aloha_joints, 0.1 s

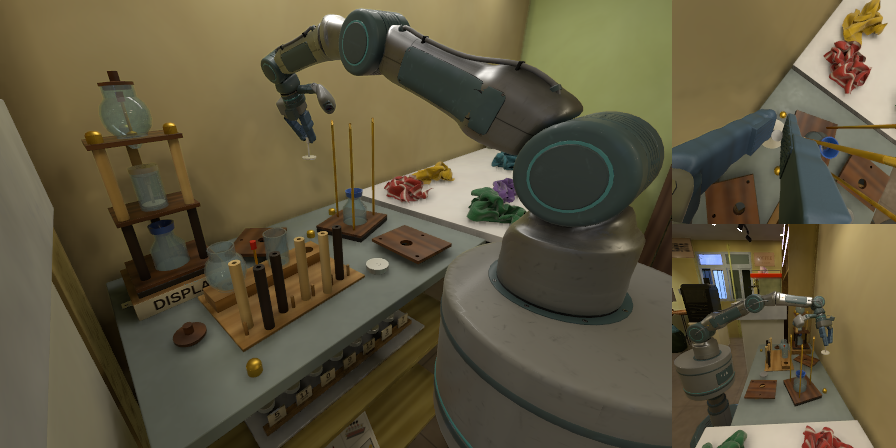R joints -20 58 38 -28 74 -107, 816 159 299, 32 -37 -87, -74 -67 1, 12. Torso joints 197. Base. Camera -227 411 453, 87 -27 -41, -32 -95 -6
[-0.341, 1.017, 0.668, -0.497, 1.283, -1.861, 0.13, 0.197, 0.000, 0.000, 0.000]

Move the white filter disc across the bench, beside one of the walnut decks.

[-0.266, 1.001, 0.673, -0.468, 1.355, -1.772, 0.06, 0.197, 0.000, 0.000, 0.000]
